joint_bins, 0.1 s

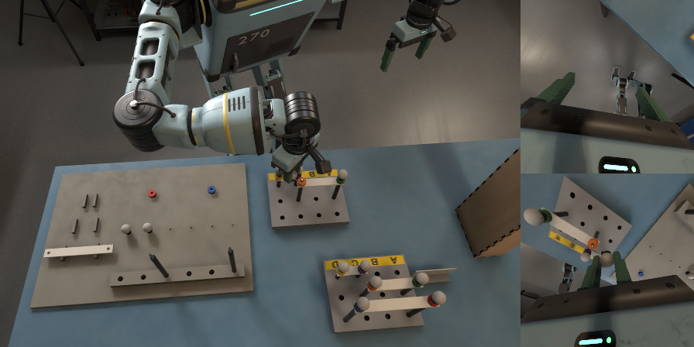R joints 111 33 -82 101 87 -96 44, 499 -136 179, 0 -1 -100, 40 -92 0, 23. L joints 115 74 -76 140 -81 98 -114, 332 300 229, 0 0 -100, 0 -100 0, 110. Torso joints 410. Base. Camera 881 -406 923, -47 23 -85, 44 90 0

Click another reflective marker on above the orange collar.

127 123 127 124 126 129 129 1 128 128 128 128 128 128 128 255 128 128 128 128
